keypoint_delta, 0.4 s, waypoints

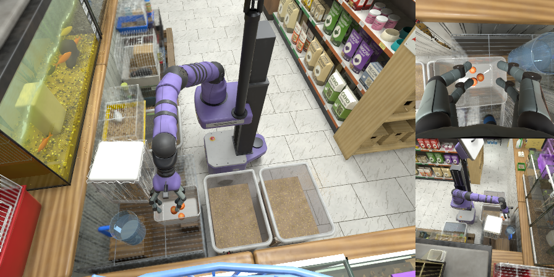R -161 811 268, -6 90 -43, -99 -12 -11, 45, tips 18 -31 147, 18 30 146, -18 30 147, -18 -30 146. Camera 1828, -2 83 56, 100 2 0

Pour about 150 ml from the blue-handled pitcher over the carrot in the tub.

R478498484526499469424483504t500472500i500528500m500529500r500472500
